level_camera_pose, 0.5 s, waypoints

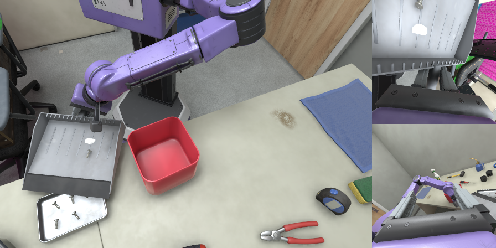R -382 198 512, 86 7 -51, -50 36 -79, 94. L -286 547 379, -57 81 11, -82 -57 -7, 30. Camera 648, 4 84 54, 100 -5 0
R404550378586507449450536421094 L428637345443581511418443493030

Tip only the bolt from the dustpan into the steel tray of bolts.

L429631343440578518420441488000
